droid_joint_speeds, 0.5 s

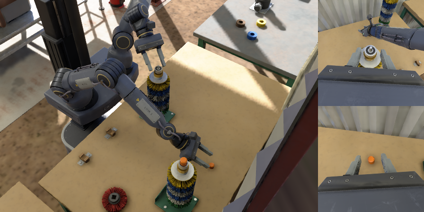R joints -20 60 -25 73 -63 -11 -122, 761 -94 773, 80 24 -54, 29 -96 0, 52. L joints 41 15 97 111 118 -49 49, 427 4 1046, 70 -38 -60, -48 -88 0, 49. Torso joints 345. Base. Camera 971 -731 1894, -37 52 -77, 81 59 0

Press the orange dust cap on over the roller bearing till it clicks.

[0.03, 0.10, 0.01, -0.11, 0.00, 0.00, 0.02, 0.65, 0.60, 0.35, 0.66, -0.09, -0.08, -0.40, -0.25, 0.56, 0.000, 0.000, 0.000, 0.000]
